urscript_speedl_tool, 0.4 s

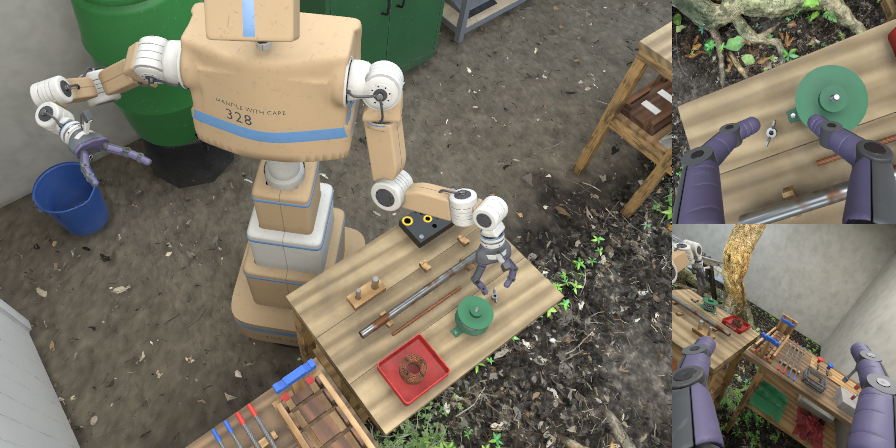R -516 1052 790, 78 7 -62, -54 -43 -72, 126, tips 0 -74 146, 0 74 147. L 406 1369 636, 20 89 -42, -95 7 -30, 45, tips 0 31 146, 0 -31 146. Base. Camera 1500, -1 85 52, 100 1 0

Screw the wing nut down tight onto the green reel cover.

speedl(in_tool([0.001, -0.001, 0.002, 0.00, 0.00, 0.00]), a=5) # right
rq_move(0) # right
set_thumb([0.000, 0.000, 0.000]) # right
set_index([0.000, 0.000, 0.000]) # right
speedl(in_tool([-0.047, -0.053, 0.038, -0.21, -0.45, 0.52]), a=5) # left
rq_move(164) # left
set_thumb([0.000, 0.000, 0.000]) # left
set_index([0.000, 0.000, 0.000]) # left
set_base([0.000, 0.000, 0.000])
